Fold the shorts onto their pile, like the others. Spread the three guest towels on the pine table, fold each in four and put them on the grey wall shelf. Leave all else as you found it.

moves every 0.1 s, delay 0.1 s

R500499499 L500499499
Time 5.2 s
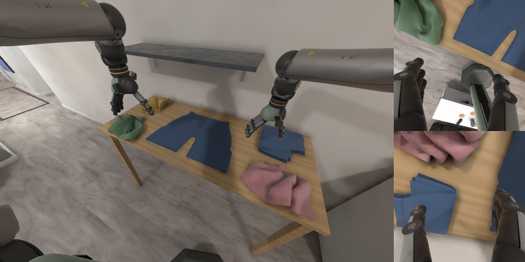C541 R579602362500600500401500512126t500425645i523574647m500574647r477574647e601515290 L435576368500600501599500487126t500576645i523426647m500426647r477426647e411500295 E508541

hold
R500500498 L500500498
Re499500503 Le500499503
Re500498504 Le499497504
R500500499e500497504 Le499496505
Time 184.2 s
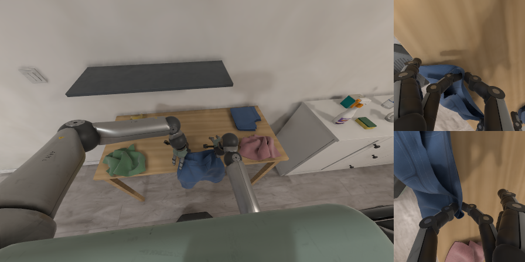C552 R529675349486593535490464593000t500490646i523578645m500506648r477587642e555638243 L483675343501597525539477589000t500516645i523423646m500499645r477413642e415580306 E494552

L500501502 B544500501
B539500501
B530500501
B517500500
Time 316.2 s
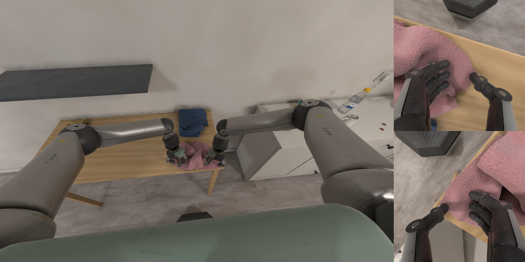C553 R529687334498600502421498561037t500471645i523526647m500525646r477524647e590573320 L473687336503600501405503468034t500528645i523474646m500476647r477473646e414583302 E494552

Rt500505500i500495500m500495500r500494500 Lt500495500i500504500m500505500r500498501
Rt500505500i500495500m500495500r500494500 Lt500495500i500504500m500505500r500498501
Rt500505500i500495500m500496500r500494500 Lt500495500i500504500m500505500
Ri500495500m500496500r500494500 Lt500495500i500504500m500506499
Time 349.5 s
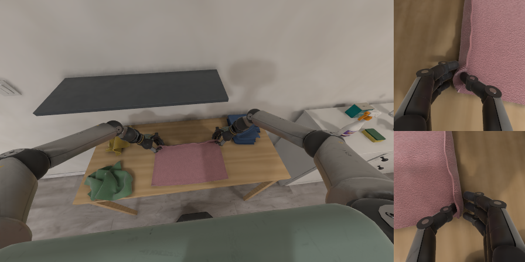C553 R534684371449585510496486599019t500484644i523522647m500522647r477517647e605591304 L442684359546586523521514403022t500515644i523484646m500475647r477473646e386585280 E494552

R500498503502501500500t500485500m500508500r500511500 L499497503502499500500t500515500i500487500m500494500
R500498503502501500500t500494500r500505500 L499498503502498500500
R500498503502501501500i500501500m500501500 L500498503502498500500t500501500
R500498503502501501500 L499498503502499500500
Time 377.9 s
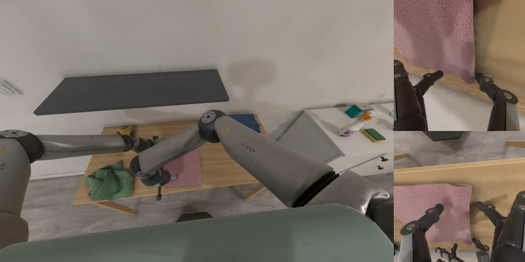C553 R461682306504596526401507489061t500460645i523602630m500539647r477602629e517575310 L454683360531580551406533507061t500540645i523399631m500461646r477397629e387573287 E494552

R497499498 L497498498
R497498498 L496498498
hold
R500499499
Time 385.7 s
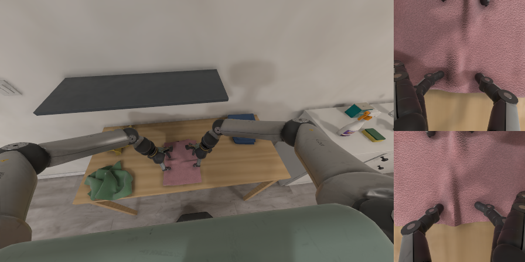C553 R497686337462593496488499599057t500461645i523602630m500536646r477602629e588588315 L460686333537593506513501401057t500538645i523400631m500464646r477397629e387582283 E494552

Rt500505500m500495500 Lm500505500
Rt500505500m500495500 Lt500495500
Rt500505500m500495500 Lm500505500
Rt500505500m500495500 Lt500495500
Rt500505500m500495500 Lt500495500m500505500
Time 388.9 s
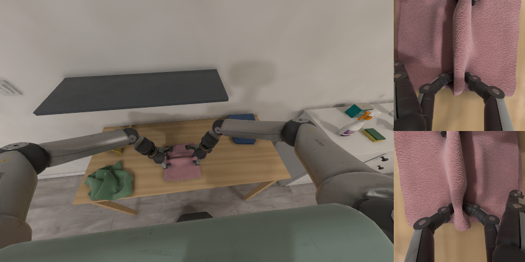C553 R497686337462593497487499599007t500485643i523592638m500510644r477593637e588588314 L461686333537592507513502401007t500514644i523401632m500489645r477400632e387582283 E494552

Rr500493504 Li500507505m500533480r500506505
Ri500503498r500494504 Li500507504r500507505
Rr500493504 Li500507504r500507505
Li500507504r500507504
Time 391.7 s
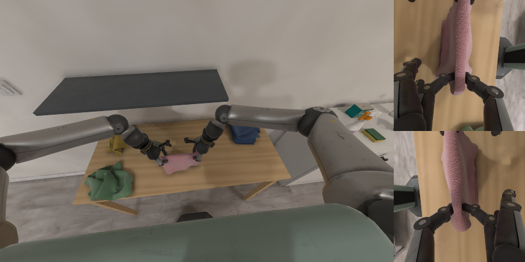C553 R498661331462593495487500599007t500485644i523586642m500510644r477578645e596577316 L461661326537593505513500401006t500513644i523423645m500490645r477422645e379569279 E494552

R504484495 L503485494
R505484496 L503484495
R506485496 L504484496e501490504
R507485495 L505485495
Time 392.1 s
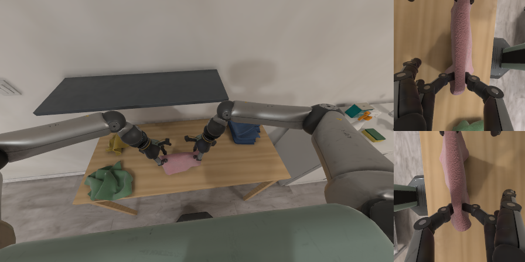C553 R500654329462593496487500599007t500485644i523586642m500510644r477578645e598574316 L463654324538593505513500401006t500513644i523423645m500490645r477422645e377567278 E494552

R507484495 L505485495
R507484496 L505485496
R507486496 L505486496
R506489497e504491500 L505488496
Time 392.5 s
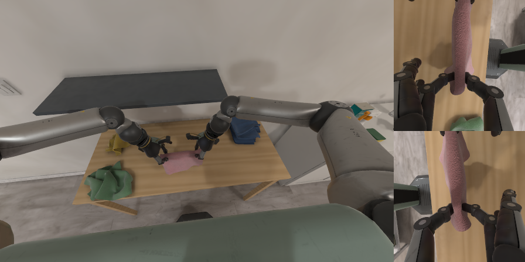C553 R502647327462593495487500599007t500485644i523586642m500510644r477578645e601571315 L465648323538593506514500401006t500513644i523423645m500490645r477422645e377563279 E494552

R505491498 L503490497
R504493498 L502493498
R503496498
L500498499
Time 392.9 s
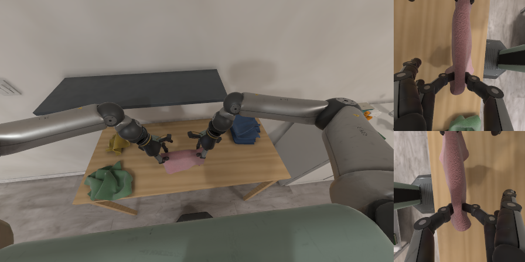C553 R504644327462593495487500599007t500485644i523587642m500510644r477578645e603568315 L467644322538593505513500401006t500513644i523423645m500490645r477422645e378562280 E494552

hold
hold
hold
hold
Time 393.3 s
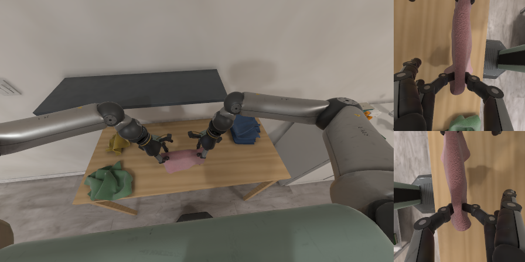C553 R504643327463593495487500599007t500485644i523587642m500510644r477578645e603568315 L467643322538592505513500401006t500513644i523423645m500490645r477422645e378562280 E494552

hold
hold
hold
hold
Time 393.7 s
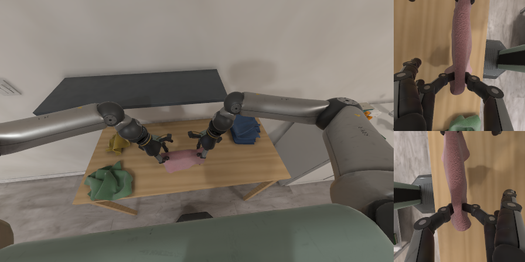C553 R504643327463593495487500599007t500485644i523587642m500510644r477578645e603568315 L467643322538592505513500401006t500513644i523423645m500490645r477422645e378562280 E494552

hold
hold
hold
hold
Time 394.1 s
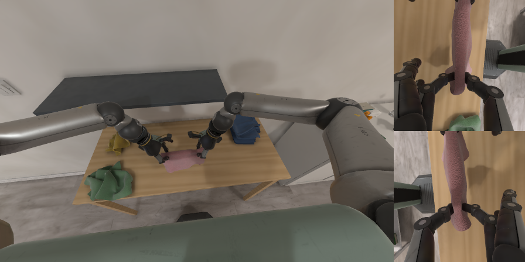C553 R504643327463593495487500599007t500485644i523587641m500510644r477578645e603568315 L467643322538592505513500401006t500513644i523423645m500490645r477422645e378562280 E494552

hold
hold
hold
hold
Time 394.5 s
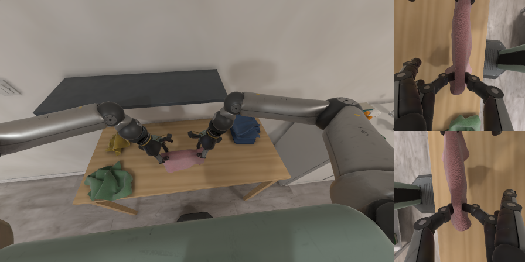C553 R504643327463593495487500599007t500485644i523587641m500510644r477578645e603568315 L467643322538592505513500401006t500513644i523423645m500490645r477422645e378562280 E494552

hold
hold
hold
hold
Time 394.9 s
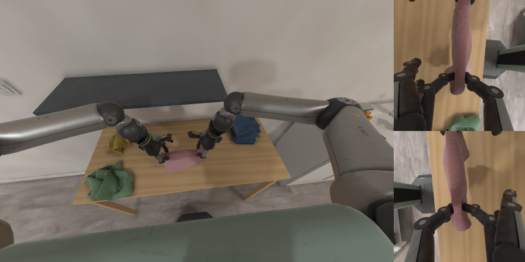C553 R504643327463593495487500599007t500485644i523587641m500510644r477578645e603568315 L467643322538592505513500401006t500513644i523423645m500490645r477422645e378562280 E494552

R502494499 L500495498500501501500
R503489499500499500500 L502489498
R505483498 L503483498500501500500
R507477497500498500500 L504478497500502500500
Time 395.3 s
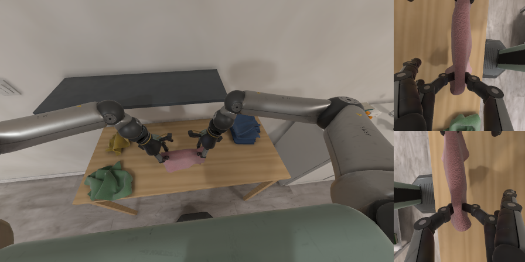C553 R504641327463593495487500599007t500485644i523587641m500510644r477578645e603567315 L467641322537593505513500401006t500513644i523423645m500490645r477422645e378561281 E494552

R508472497500498500500 L506473497500502500500
R508469498500498500500 L507470497500502501500
R508469498500497500500e506477499 L507468498500502501500
R509468499e506470499 L507468498499503500500e504480507
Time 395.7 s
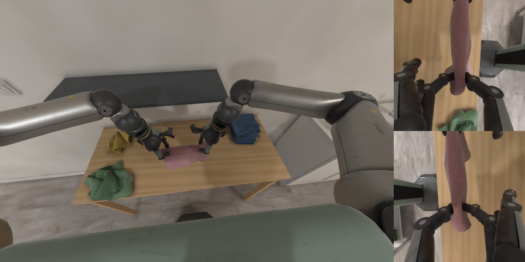C553 R507630326462592494484499599007t500485644i523587641m500510644r477578645e606561314 L470630321537593504510501401006t500513644i523423645m500490645r477422645e379556283 E494552

R509467499500498499500e505471498 L507468499499503500500
R509468499500497499500e504472497 L507468499500502500500
R509468499500497500500e507474495 L507468499501502500500
R510468499e507477493 L508468499501503501500e508478506
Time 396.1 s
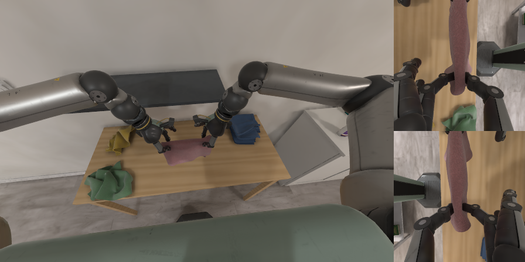C553 R510617326463593494481499598007t500485644i523587641m500510644r477578645e609549313 L473617321538593503507500400006t500513644i523423645m500490645r477422645e381548285 E494552

R511468500500498500500e507478493 L509468500e509473505
R511468500501497500500e507474491 L509468500501502500500e507476503
R510468500501497500500e507476491 L509468500501502500500e508481504
R510468500501498500500e506481491 L508468500501502500500e509476502
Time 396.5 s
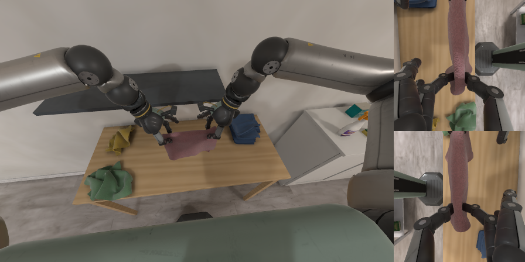C553 R514603326463593493478498597007t500485644i523587641m500510644r477578645e612538309 L477603322538593503504502400006t500513644i523423645m500490645r477422645e384538286 E494552

R510468500501498500500e506478489 L508468500501502500500e509471500
R510467501e506475488 L509468500501502500500e510481503
R511466502501500500500e505474486 L509466502502501500500e512497510
R511465504502500500500e505477486 L509466505502500500500e515503514
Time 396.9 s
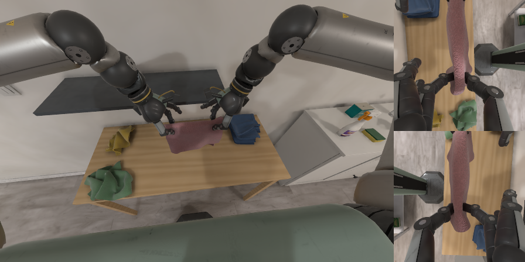C553 R518590327463593494475496597007t500485644i523587641m500510644r477578645e615528305 L481589322538593504501504400006t500513644i523423645m500490645r477422645e388528287 E494552

R511465507502500501500e503479487 L509466507502500500500
R510468509502500501500e501478488 L508468508502499501500e514480503
R507472510502501500500m500468480e498481492 L505472509502499501500e511474498
R504476511502501500500e495482494 L502476511502499500500e507475494
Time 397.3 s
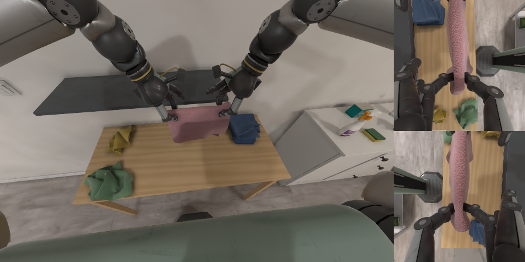C553 R523575330461592497476493597007t500485644i523587641m500510645r477578645e617519298 L485575326537592507502507400006t500513644i523423645m500490645r477422645e393525291 E494552

R500481516503502500500e492483496 L499481516503498500500e505478493
R498484522503503500500e491487500 L496485521504497500500e505480493
R497488525503503501500e489492504 L495489524504497500500m500533479e506482494
R497492525503502501500 L495492524503498500500e507485496
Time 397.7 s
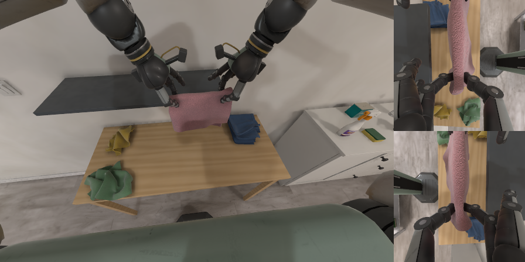C553 R523567338461592502480489597007t500486643i523587641m500510645r477578645e614512297 L486567333537592512505511401006t500513644i523423645m500490645r477422645e396515288 E494552

R498495520503502500500 L496495520502498500500e506491499
R499497514502502500500 L497497514502499500500
R500498506 L498498506
R500499501501500500500
